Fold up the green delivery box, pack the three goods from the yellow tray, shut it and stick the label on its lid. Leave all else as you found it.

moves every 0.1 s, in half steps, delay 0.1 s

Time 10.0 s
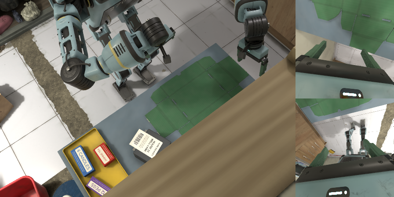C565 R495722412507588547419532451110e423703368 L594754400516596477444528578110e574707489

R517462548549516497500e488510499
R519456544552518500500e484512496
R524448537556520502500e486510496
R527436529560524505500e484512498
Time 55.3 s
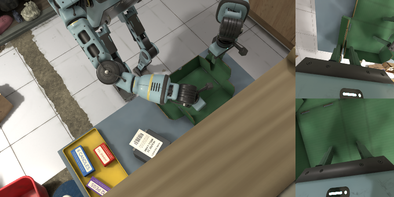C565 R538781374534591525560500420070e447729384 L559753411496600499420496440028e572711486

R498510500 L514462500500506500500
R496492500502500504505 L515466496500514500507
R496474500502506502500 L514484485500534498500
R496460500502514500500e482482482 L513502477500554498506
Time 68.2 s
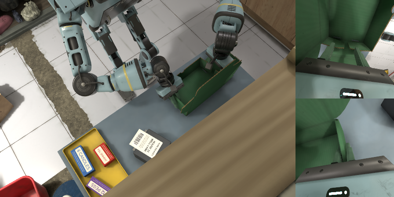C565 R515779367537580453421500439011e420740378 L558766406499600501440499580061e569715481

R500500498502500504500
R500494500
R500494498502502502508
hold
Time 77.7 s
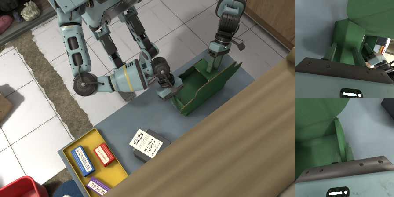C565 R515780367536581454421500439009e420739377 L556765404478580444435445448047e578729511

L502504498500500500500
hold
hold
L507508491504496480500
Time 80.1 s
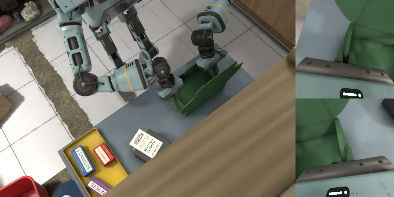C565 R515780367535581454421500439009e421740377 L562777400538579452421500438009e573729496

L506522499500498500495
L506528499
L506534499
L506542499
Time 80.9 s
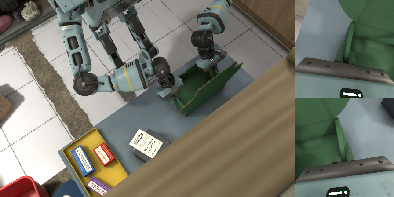C565 R515780367535581454421500439009e421740377 L562779400537580453421500438010e573730496

hold
hold
hold
hold
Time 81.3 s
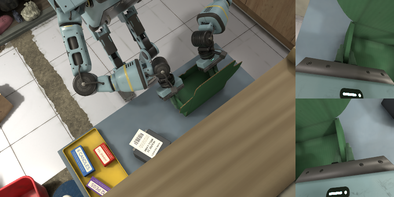C565 R515780367535581454421500439009e421740377 L562779400537580453421500438010e573730496

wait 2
R500514498 L508528499
R500522498 L508522499
R500528498 L508514497e502500502
R500536498494498497509 L506508497
hold
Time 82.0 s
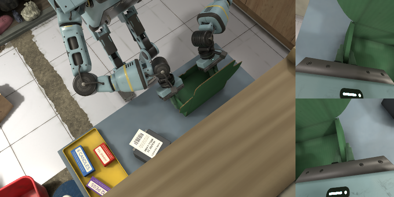C565 R515780367536581454421500439010e421740377 L562779400537580453421500438010e573729496

L506508497
hold
R500536498496498498507
hold
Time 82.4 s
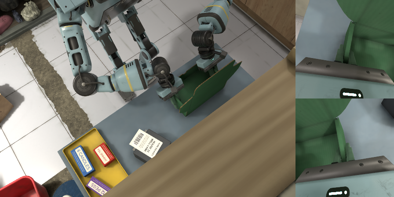C565 R515780367536581454421500439010e421740377 L562779400536580453421500438009e573729496

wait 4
R500526498 L506504497
R500518498 L506500497496498496514
R500508498 L508500497496498496506
R500500498494498497514 L506502499498498498513
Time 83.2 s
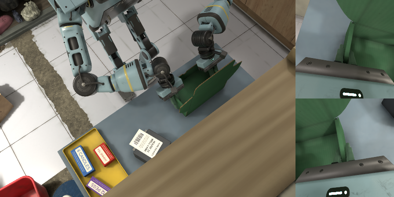C565 R515780367535581454421500439010e421740377 L562779400537580452421500438016e573729496

R502498498494498497506 L504504498
hold
hold
R500504500498500500508 L502502500498500500503
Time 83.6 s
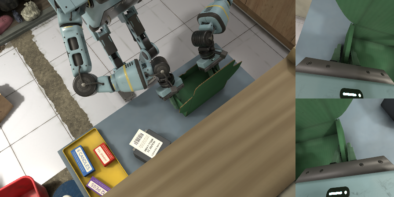C565 R515779367536580453421500439016e420740377 L563778400538579452422500438023e573729496

L502486498498502500500
R500502500498500500510 L502468496
R500484496 L500444496500502500500
R501464494500502500500 L500432498500504500503e510462497
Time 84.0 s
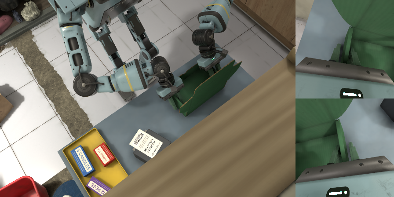C565 R515779367536580452421499439027e420740377 L563774400538579452421500439026e574726496

R503440494 L504426504502506500500
R500426496500500500504e508464485 L507426513502512500500
R486418496504500502500e498458482 L515432530506532501500
R464420496508500505500e484460480 L525440547510552501500
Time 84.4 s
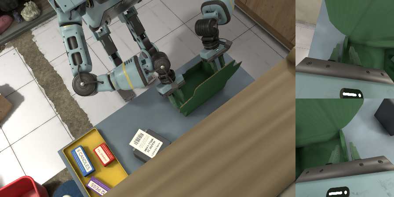C565 R515765365536580452420499440031e421732374 L564757401533579449416501446029e579717501

R432432496513500510500e460462477 L530446552510562501500
R402444493520500516500 L533452546510564501503
R389448487524500519500 L532456522504564502500
R385452485522500517508 L532464500497566506504
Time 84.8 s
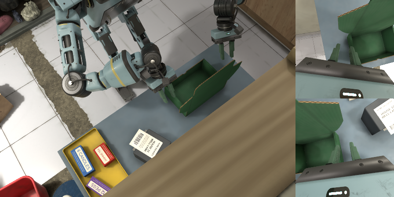C565 R498750364528588462420499439031e409725369 L571745411509583445401503488032e584710516

R388456477517502514500 L534470486495564506500
R393462468513502512517 L534470482493562505500
R392466460511500507500e401468505 L537468478493564505500
R391470453508500505512e396466512 L539468478495564506505
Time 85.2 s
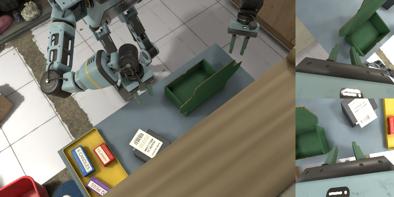C565 R474740359520594472420499440050e390718369 L579738409479581445406500535034e583709512

R401474453506502505500 L532470482496558504500
R414478458506502505500 L530476485494550503500
R416476460506500505511 L529478489494542503500
R406474455504500504500 L523484491496534502500
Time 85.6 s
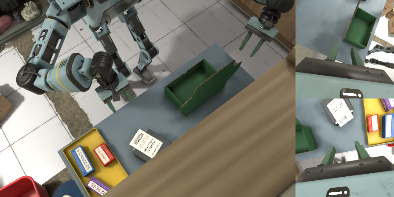C565 R453734349517596476420500440069e373712373 L586732405455577455428499570039e578705496

R395472450504502504512 L515486494498524500500
R389470447506502505500 L506494497500512500500
R391470449506500505511
R397470452506500505500
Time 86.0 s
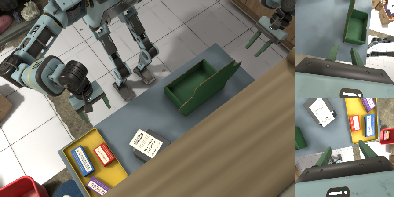C565 R430728338514597479420499441092e358706380 L588730404448576462440499580039e574702488

R404472455506502505504
R427480466
R452486477502500502500
R479494490
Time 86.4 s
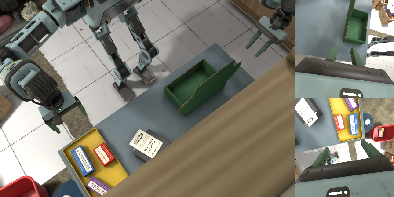C565 R412723330512598483419500441100e353703384 L588730404448577462440499580039e574702488

L502500500
hold
hold
hold
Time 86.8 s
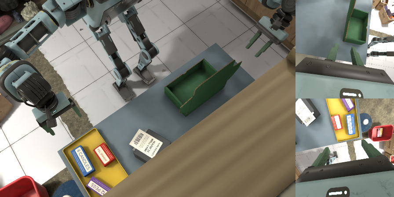C565 R411722329512598483419499441100e353703384 L588730404449577462439499580039e574702488

hold
R498500502 L498500502
hold
L498500502
hold
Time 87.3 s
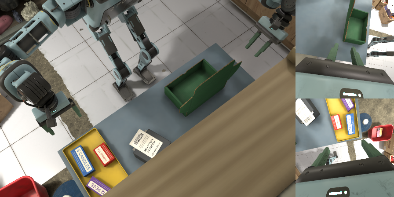C565 R410722329512598483419499441100e352703384 L588730404449577462440499580039e574702488

hold
hold
R496500504500502500500 L498500498 B501500501
R483500508 L491500493500502500500 B502499505
R472500513500504500500 L484500484500506500500 B503498511
